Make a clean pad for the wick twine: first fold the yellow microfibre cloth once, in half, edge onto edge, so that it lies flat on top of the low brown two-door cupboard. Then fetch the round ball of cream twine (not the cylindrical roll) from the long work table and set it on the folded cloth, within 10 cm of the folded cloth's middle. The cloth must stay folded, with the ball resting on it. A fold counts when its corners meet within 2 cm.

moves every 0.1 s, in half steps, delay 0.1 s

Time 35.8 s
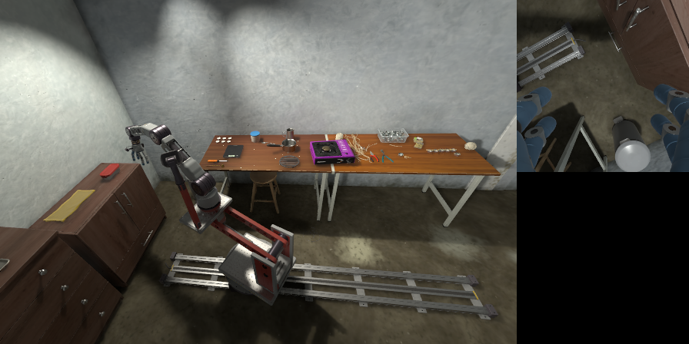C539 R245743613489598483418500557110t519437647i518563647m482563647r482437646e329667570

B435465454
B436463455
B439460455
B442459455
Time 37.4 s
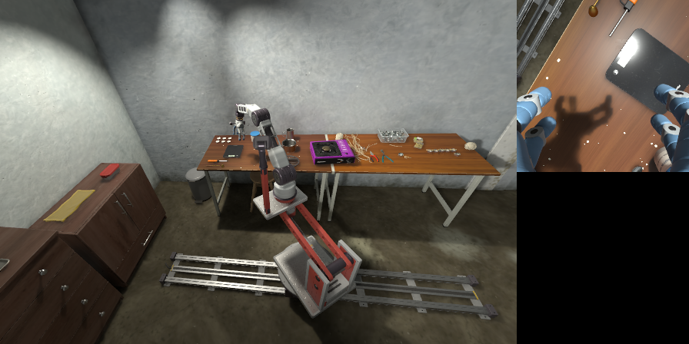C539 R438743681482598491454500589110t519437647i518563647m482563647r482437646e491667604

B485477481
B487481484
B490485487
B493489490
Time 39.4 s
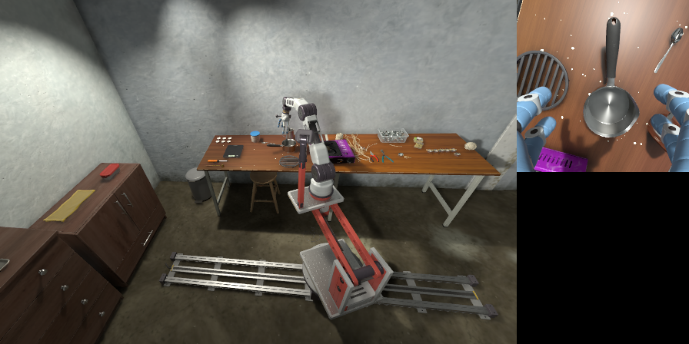C539 R544743697481598495476500597110t519437647i518563647m482563647r482437646e582667609

B479446466
B479443464
B480440462
B482436460
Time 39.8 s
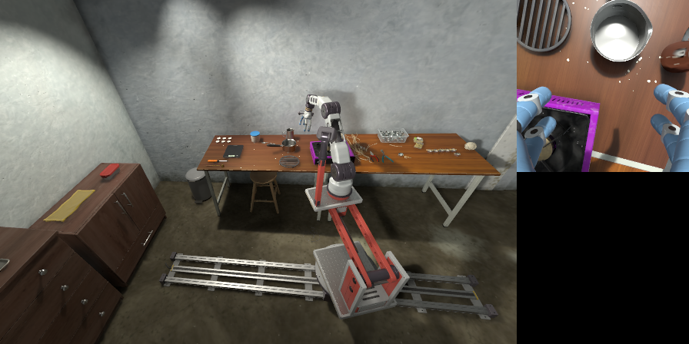C539 R595743700480598497487500599110t519437647i518563647m482563647r482437646e625667609

B483433459
B483431459
B485429458
B488428457
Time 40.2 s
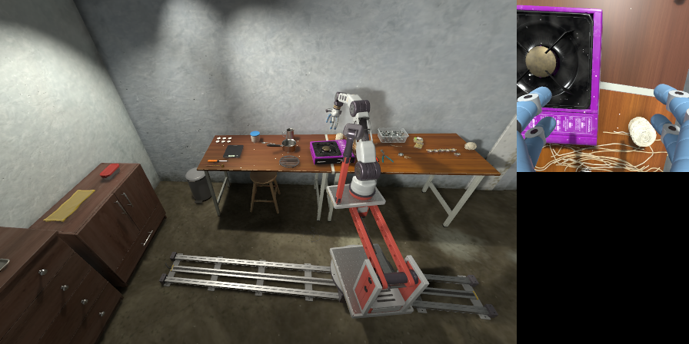C539 R648743700480598499498500600110t519437647i518563647m482563647r482437646e662667607

B491427457
B493426457
B495426457
B497427457
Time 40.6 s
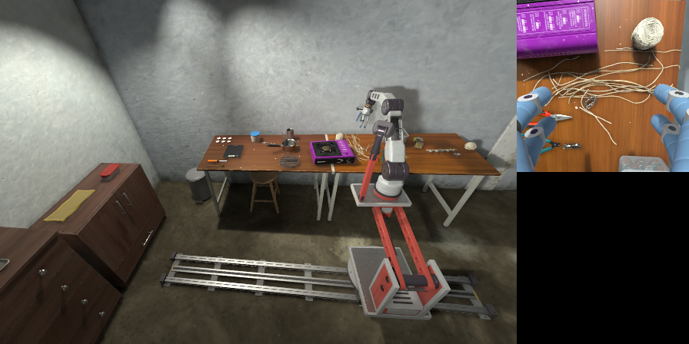C539 R721743694480598502512500599110t519437647i518563647m482563647r482437646e728667600

B500428458
B503429459
B504431460
B506433460
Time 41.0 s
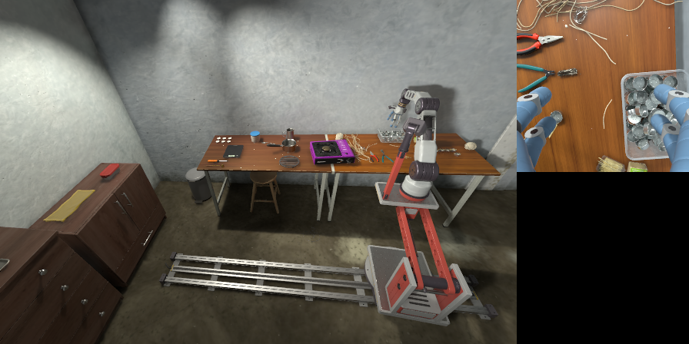C539 R776743687480598504523500597110t519437647i518563647m482563647r482437646e765667594

B509436461
B510439463
B510443465
B512446466
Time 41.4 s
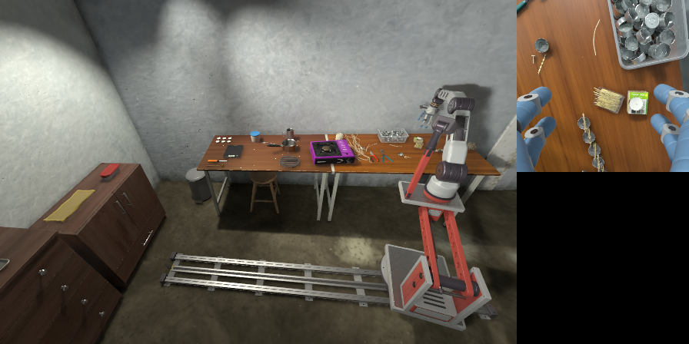C539 R833743676481598507535500594110t519437647i518563647m482563647r482437646e811667585

B513450468
B512454470
B512458472
B513462474
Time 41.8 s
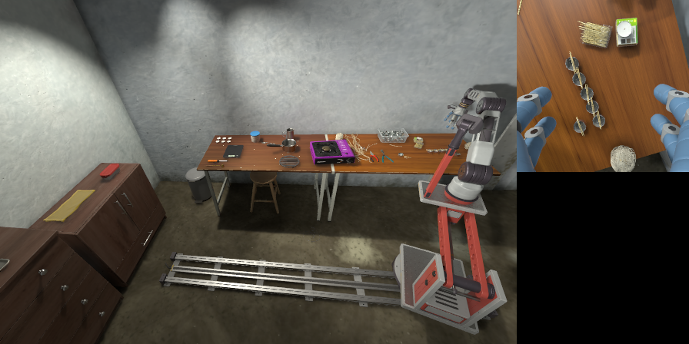C539 R883743663482598509545500589110t519437647i518563647m482563647r482437646e855667573

B512466477
B511470480
B510474482
B509478485
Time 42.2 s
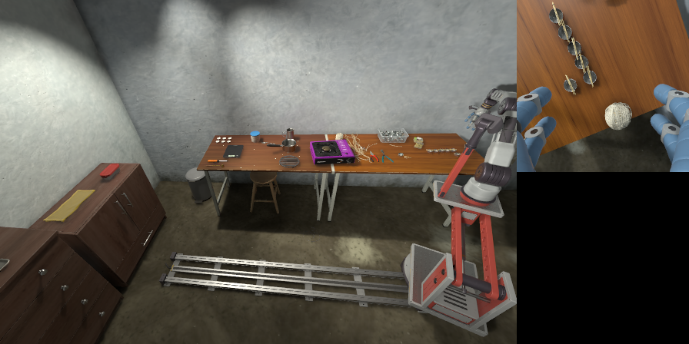C539 R910743655483598510550500586110t519437647i518563647m482563647r482437646e873667568

B508483488
B506487491
B503491493
B502495496
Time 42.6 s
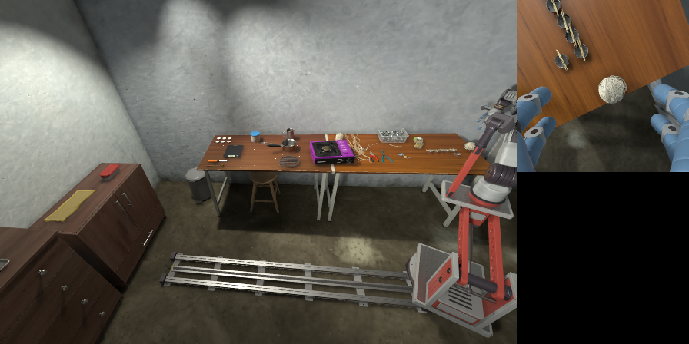C539 R928743649483598511554500584110t519437647i518563647m482563647r482437646e888667563

hold
hold
hold
hold
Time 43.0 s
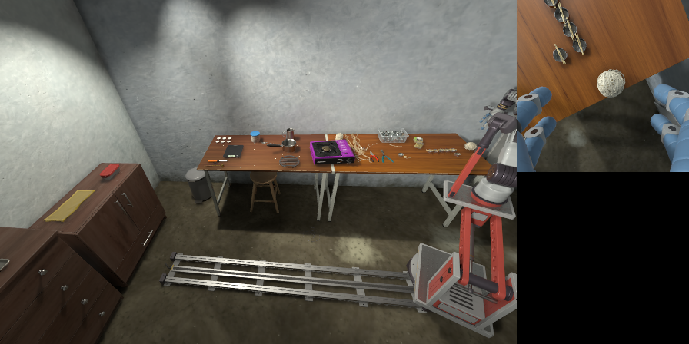C539 R930743648483598511554500584110t519437647i518563647m482563647r482437646e889667563

hold
R502526504496500496500
R502556508494500490500
R502580512492500490500
R504588512492500490500
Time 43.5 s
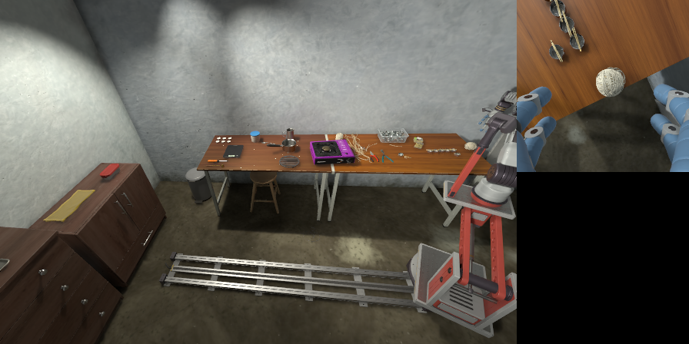C539 R930749649487599508554500584110t519437647i518563647m482563647r482437646e889669565

R503598514492500488500
R503592514494500488500
R502580512494500488500
R502560508494500490500
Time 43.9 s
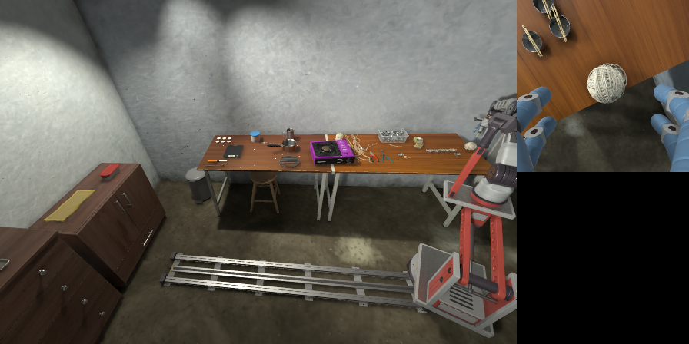C539 R931769652495600503554500584110t519437647i518563647m482563647r482437646e890676572

R502530504496500494500
hold
R500498500
hold
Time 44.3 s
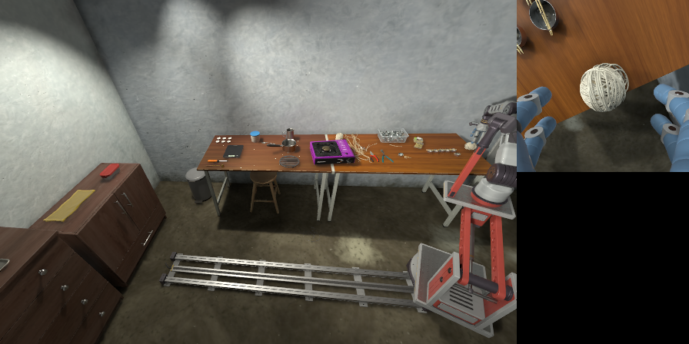C539 R932777653500600500554500584110t519437647i518563647m482563647r482437646e890679576

R498504500t500501500i500499500m500499500r500503500
R498518500t500505500i500495500m500495500r500506500
R498536500r500506500
R500544500i500495500m500495500r500506500
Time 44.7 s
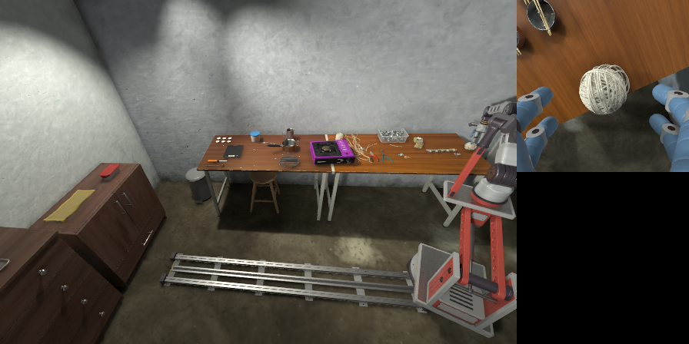C539 R932780653500600500554500584104t519440647i518560647m482561647r482440646e890680576

R500544500t500502500i500495500m500495500r500506500
R500544500i500495500m500495500r500506500
R500544500t500502500i500495500m500495500r500506501
R500540500t500503500i500495500m500495500r500506501
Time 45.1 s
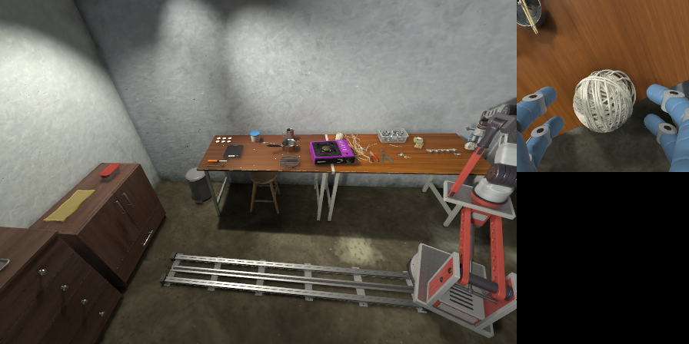C539 R932790653500600500554500584095t519443647i518554647m482555647r482447646e891684579

R500534500t500504500i500495500m500495500r500506500
R500522500t500504500i500495500m500495500
Rt500504500i500495500m500495500r500504500
Rt500504500i500495500m500495500r500505500
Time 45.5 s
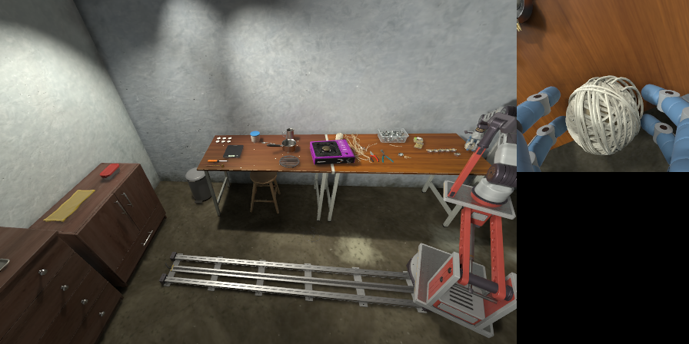C539 R932796653500600500554500584085t519448647i518549647m482549647r482453646e892687581

Rt500504500i500495500m500495500r500505500
Rt500504500i500495500m500495500r500505500
Rt500504500i500495500m500495500r500505500
Rt500504500i500495500m500495500r500505500
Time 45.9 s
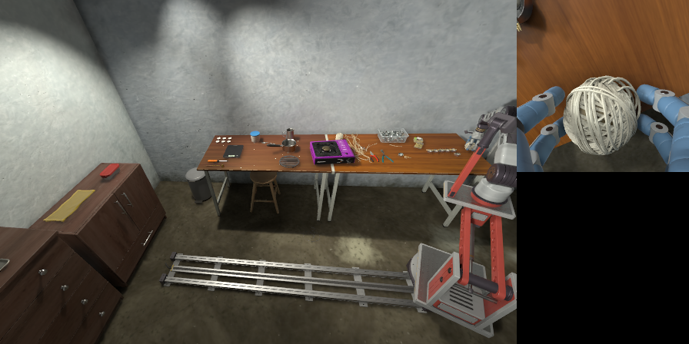C539 R932796653500600500554500584075t519453647i518543647m482543647r482459647e892687581

Rt500504500i500501500m500495500r500499500
Rt500504500i500501500m500495500r500499500
Rt500505500m500495500
Rt500505500m500495500
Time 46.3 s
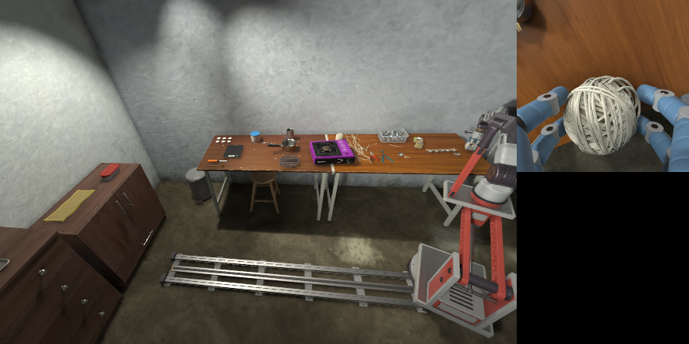C539 R932796653500600500554500584071t519457647i518544647m482538647r482458647e892687580

Rt500505500m500495500
Rt499500500m500495500
Rt500501500m500499500r500501500
R500498500t500504499i500494499m500495499r500506499
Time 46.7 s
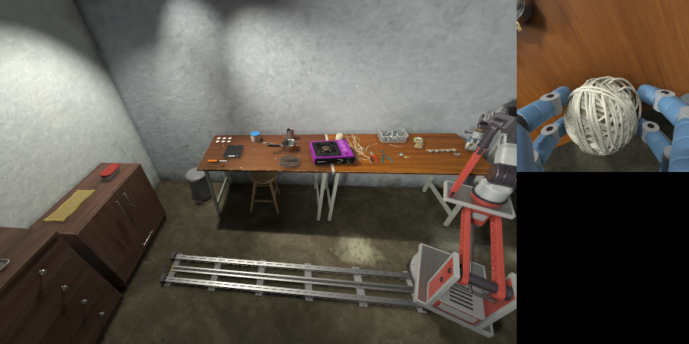C539 R932796653500600500554500584069t518459647i518545647m482534647r482458647e892687580

R500484500t500506500i500492500m500494499r500508500
R500468500i500492500m500493499
R500452500t500504500r500507500
R498440498r500507499
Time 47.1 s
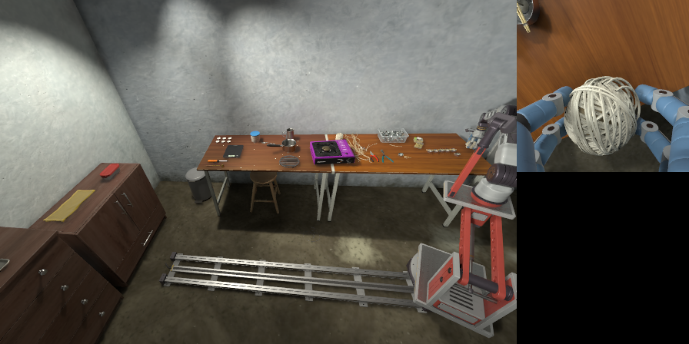C539 R932791653500600500554500584064t518462647i518542647m482533646r482460647e892685580

R496420494
R491406486
R481404467
R472412451
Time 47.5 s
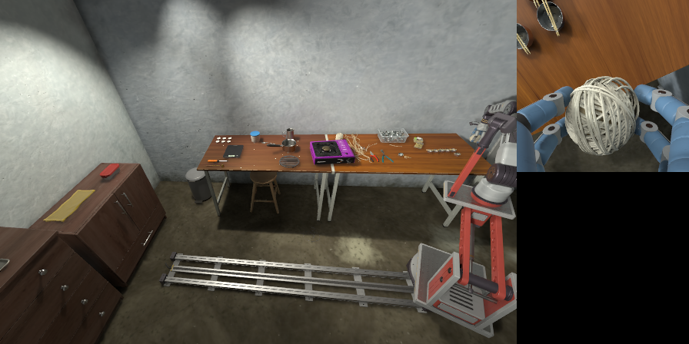C539 R929771649500600500554500584062t518463647i518541647m482532646r482461646e887673571

R464420439
R459426432
R459430428
R459434430
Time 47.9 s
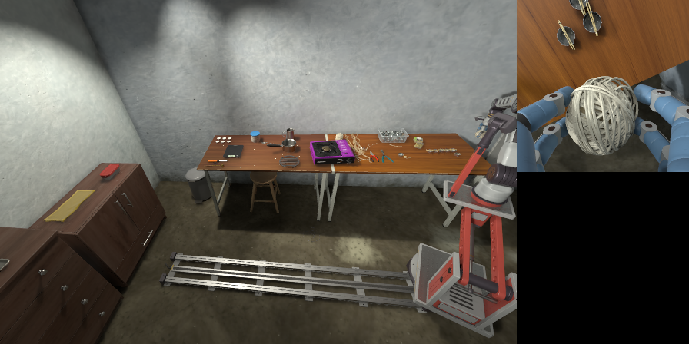C539 R921754634500600501554499584061t518464647i518540647m482531646r482461646e878658556

R464442441
R472454453
R487476473
R496492492
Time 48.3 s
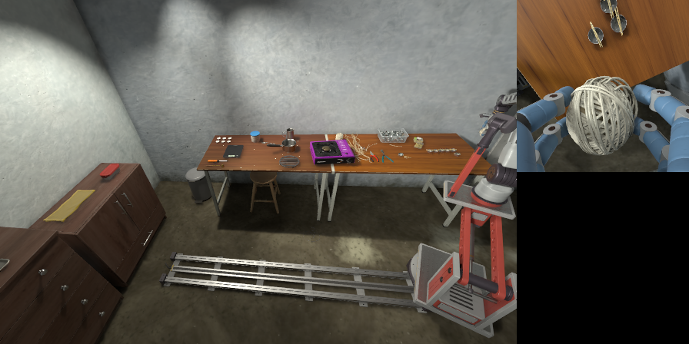C539 R915744624500600501554499584060t518464647i518540647m482531646r482462646e872650545

hold
hold
B499501501
B498504503
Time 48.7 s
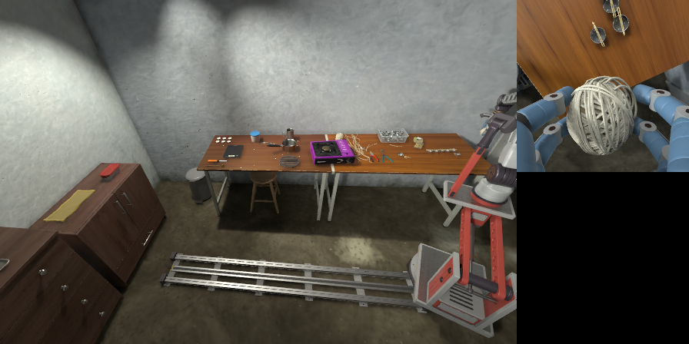C539 R915744624500600500554500584060t518464647i518540647m482531646r482462646e872650546

B497508505
B495512508
B492516511
B490520514
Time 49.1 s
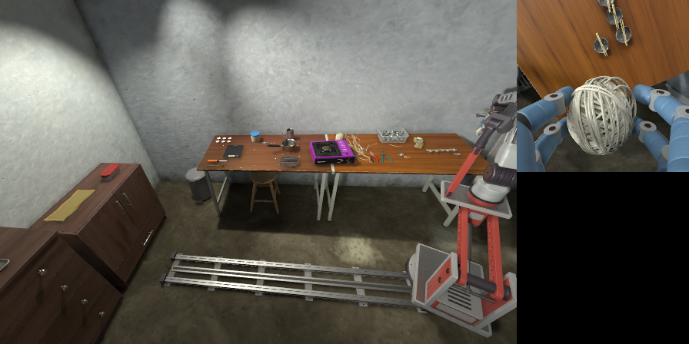C539 R905744627500600500552500585059t518464647i518539647m482530646r482462646e864650548

B490525517
B489529520
B486533522
B485537524
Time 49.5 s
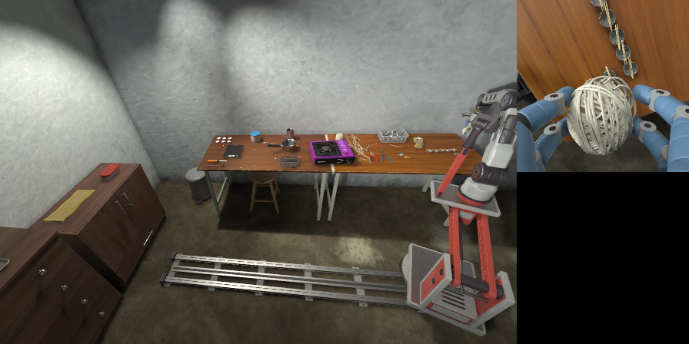C539 R884744634500600500548500588059t518465647i518539647m482530646r482462646e851650552

B485541527
B485545529
B485549531
B484552533
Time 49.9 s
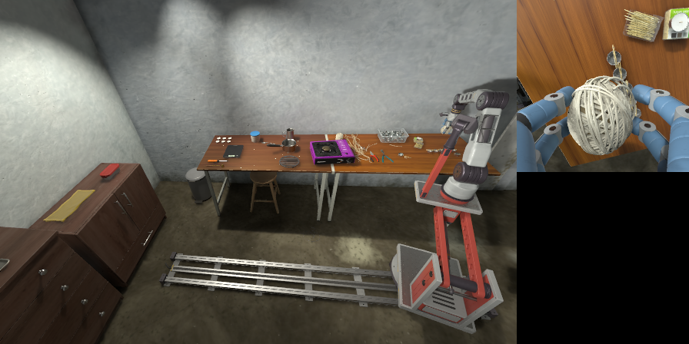C539 R848744644500600500541500591059t518465647i518539647m482530646r482462646e822650559

B484556535
Rr500504500 B486560536
B487563537
B488566539
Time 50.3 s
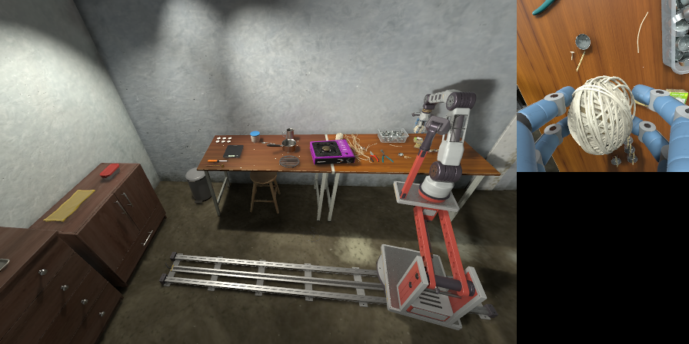C539 R800744654500600500530500595058t518465647i518539647m482530646r482463646e785650567

B490568540
B491570541
B493572541
B496573542
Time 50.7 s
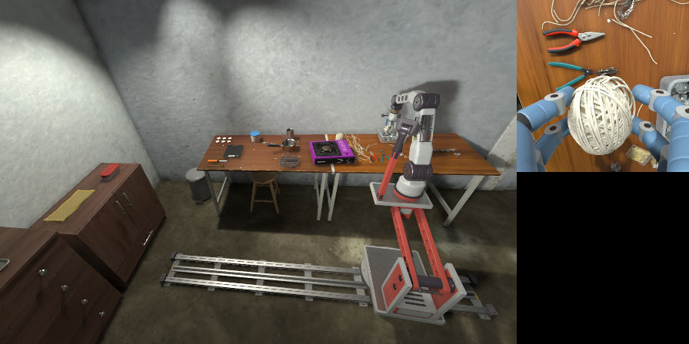C539 R743744663500600500518500598058t518465646i518539647m482530646r482463646e740650574

B498574542
B500574543
B503574542
B506573542
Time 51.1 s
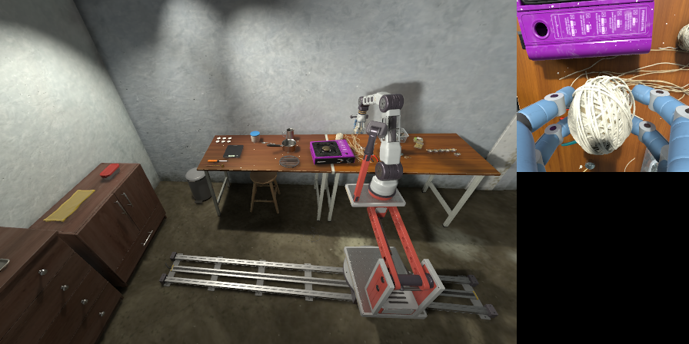C539 R683744670500600500506500600058t518465646i518539647m482530646r482463646e691650580

B507571541
B509570541
B512568540
B513565539
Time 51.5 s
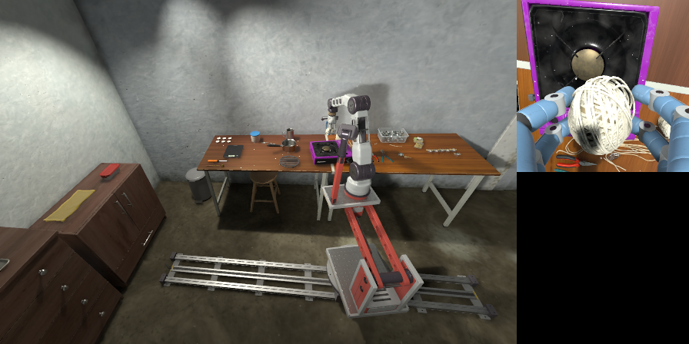C539 R624744673500600500493500600058t518465646i518539647m482530646r482463646e643650584

B514562537
B516559535
B516555534
B516551533
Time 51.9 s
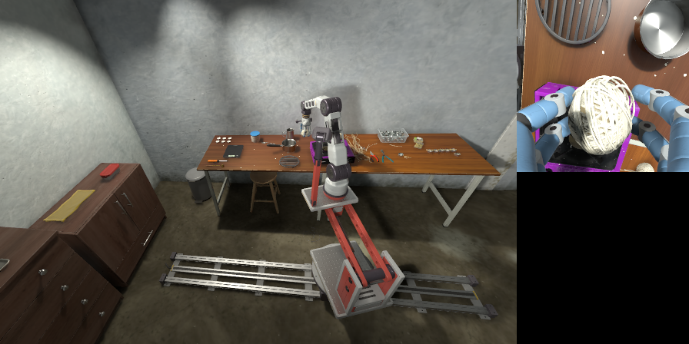C539 R567744672500600500481500598058t518465646i518539647m482530646r482463646e591650586

B517547531
Rm500498500 B517544528
B516540526
B515536524
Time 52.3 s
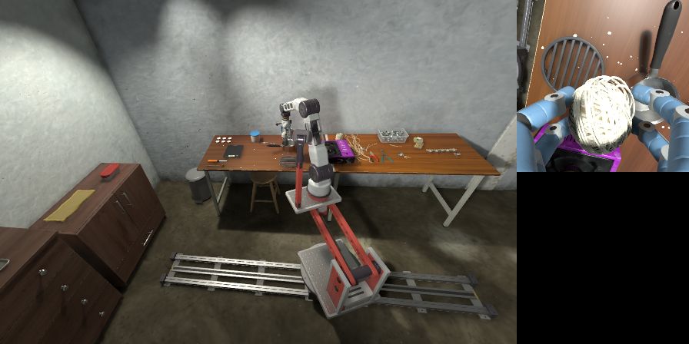C539 R532744669500600500473500596058t518465646i518539647m482530646r482463646e566650586

B514531521
Rm500497499 B513527519
B512523516
B510519514
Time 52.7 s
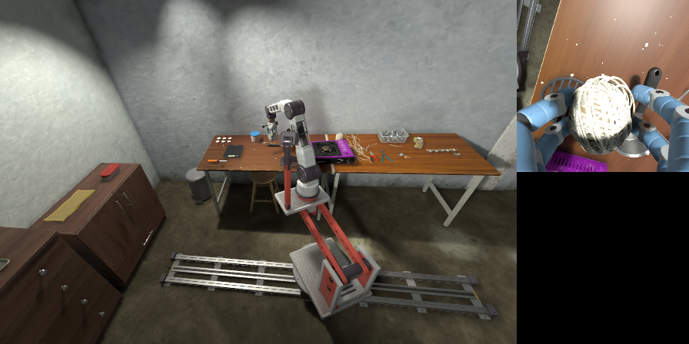C539 R505744666500600500467500594058t518465646i518539647m482529646r482463646e543650585

B507515510
B506511508
B504506505
B502503502
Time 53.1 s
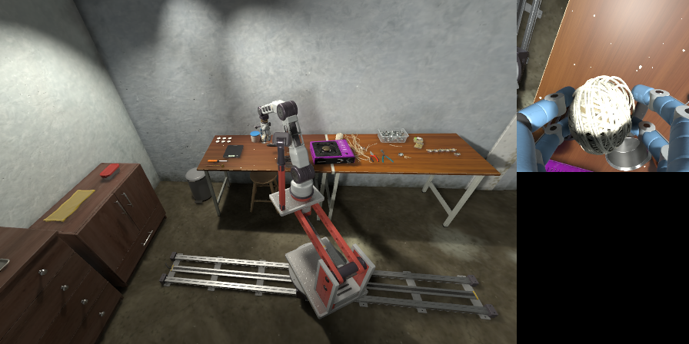C539 R492744665500600500464500593058t518465646i518538647m482529646r482463646e531650584

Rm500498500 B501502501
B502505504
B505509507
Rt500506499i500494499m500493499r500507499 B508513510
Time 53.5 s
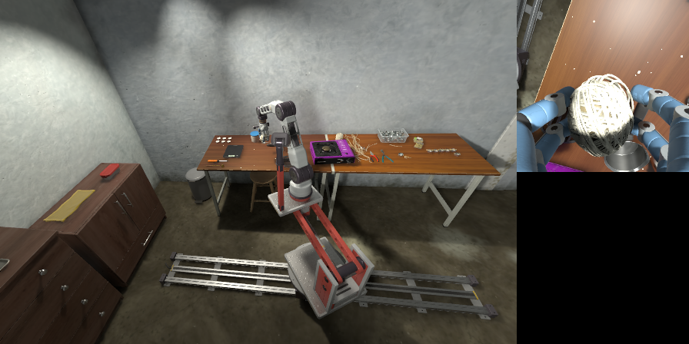C539 R488744664500600500463500593056t518465646i518537647m482529646r482465646e528650584

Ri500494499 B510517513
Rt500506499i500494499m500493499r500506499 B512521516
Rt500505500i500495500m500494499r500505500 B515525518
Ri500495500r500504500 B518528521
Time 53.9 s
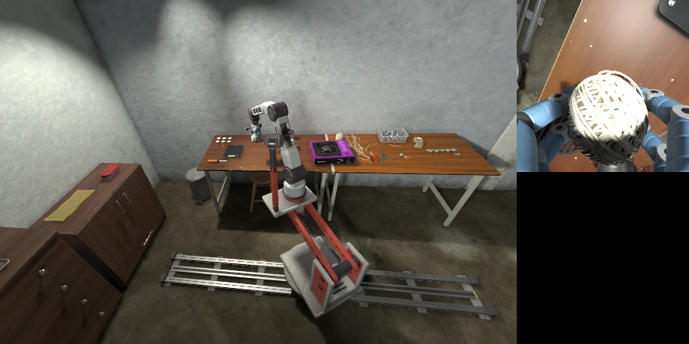C539 R471744661500600500459500591046t518470646i518532646m482522645r482471645e516650583

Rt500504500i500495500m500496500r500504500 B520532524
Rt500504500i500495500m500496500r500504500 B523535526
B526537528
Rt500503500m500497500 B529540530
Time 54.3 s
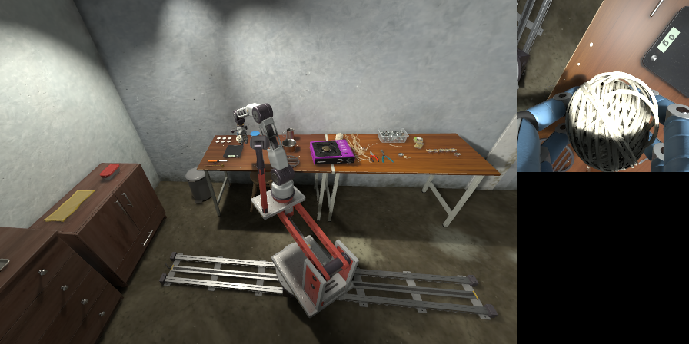C539 R440744656500600500453500588036t518475646i518527646m482518645r482476645e492650581

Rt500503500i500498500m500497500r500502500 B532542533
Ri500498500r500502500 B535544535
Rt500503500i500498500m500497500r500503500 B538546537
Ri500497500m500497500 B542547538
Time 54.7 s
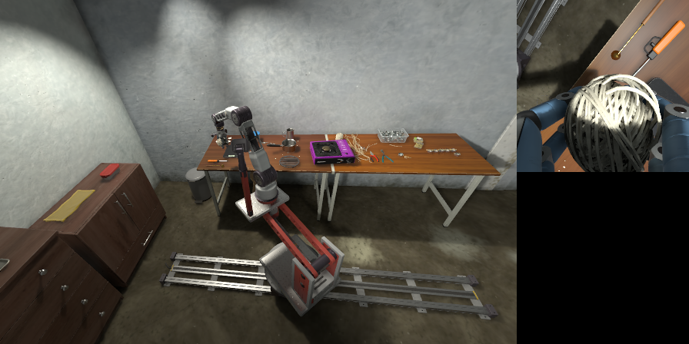C539 R398744646500600500444500583032t518477646i518525646m482516645r482478645e458650577

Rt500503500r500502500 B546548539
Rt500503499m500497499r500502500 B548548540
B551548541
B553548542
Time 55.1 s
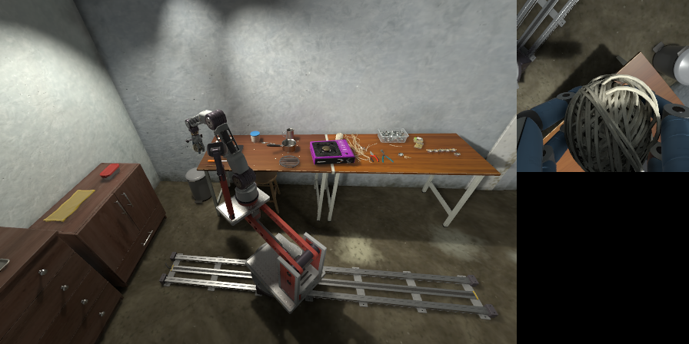C539 R349744633500600500434500575030t518478646i518524646m482515645r482481645e418650572

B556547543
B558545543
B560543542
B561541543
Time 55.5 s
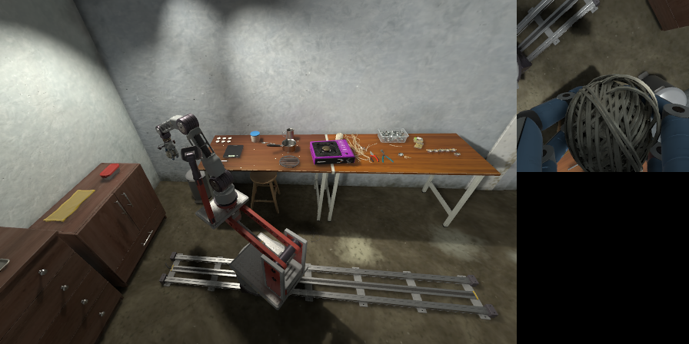C539 R298744616500600500425500566030t518478646i518524646m482514645r482481645e375650564

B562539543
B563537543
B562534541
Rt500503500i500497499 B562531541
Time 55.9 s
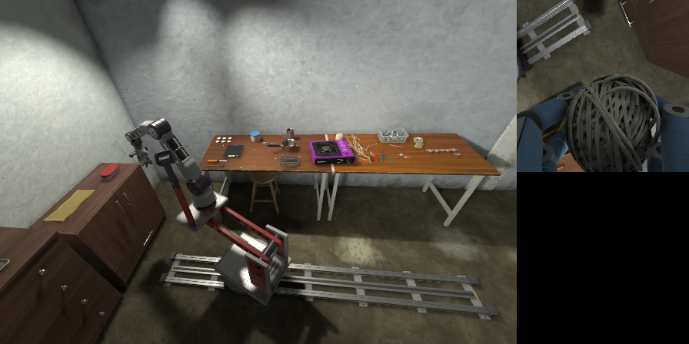C539 R250744597500600500417500556030t518479646i518524646m482514645r482481645e333650555

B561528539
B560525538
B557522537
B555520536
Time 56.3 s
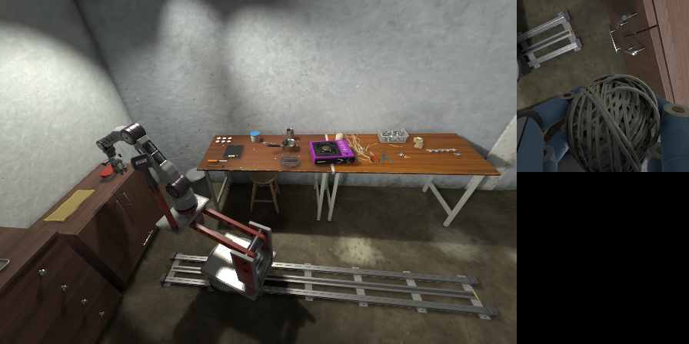C539 R209744578500600500411500545028t519479646i518523646m482514645r482481645e295650545

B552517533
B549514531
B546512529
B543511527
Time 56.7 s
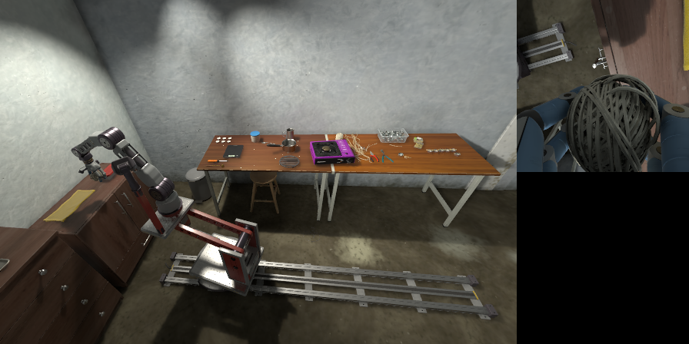C539 R178744561500600500407500536028t519479646i518523646m482514645r482481645e266650536

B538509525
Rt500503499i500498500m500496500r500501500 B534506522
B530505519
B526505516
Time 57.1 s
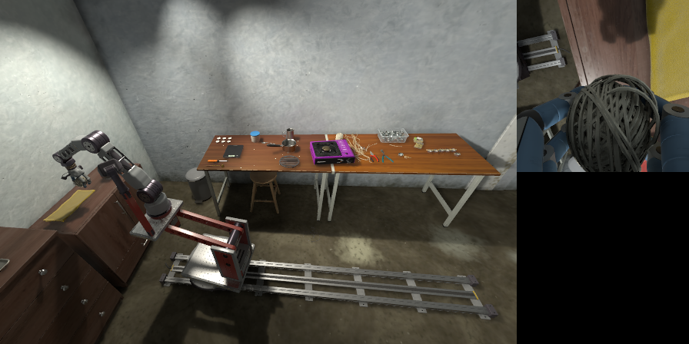C539 R155744547500600500404500529027t519480646i518522646m482514646r482482645e242650528

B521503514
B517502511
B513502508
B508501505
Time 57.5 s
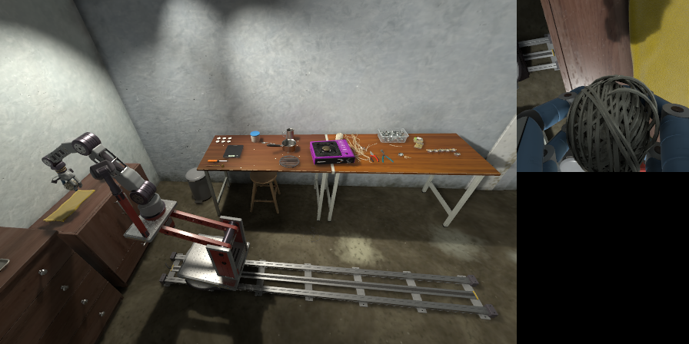C539 R145744540500600500403500525027t519480646i518523646m482513646r482482645e233650525

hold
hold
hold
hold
